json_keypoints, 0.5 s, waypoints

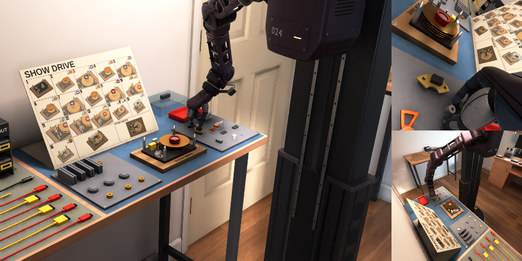R -50 -498 26, 1 0 -100, 98 -18 0, 11, tips 12 23 105, 12 56 106, 5 36 62, -8 34 55, -18 33 50. Base. Camera 1024 763 754, -59 -69 -41, -78 63 6
{"arm": {"points": [-50.5, -498.2, 145.7, -65.0, -495.2, 25.6, -34.8, -500.7, 25.8], "thumb": [12.3, 22.7, 104.9], "index": [12.4, 55.8, 105.6], "middle": [5.5, 36.5, 62.2], "ring": [-8.4, 33.8, 55.3], "little": [-18.2, 32.6, 50.0]}, "base": [0.0, 0.0, 0.000]}

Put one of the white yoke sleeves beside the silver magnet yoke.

{"arm": {"points": [-50.7, -497.7, 145.3, -60.3, -495.7, 25.3, -40.2, -499.4, 25.4], "thumb": [12.3, 32.1, 105.0], "index": [13.3, 46.3, 105.8], "middle": [5.4, 36.5, 62.3], "little": [-17.5, 32.9, 49.5]}, "base": [0.1, -0.1, 0.000]}
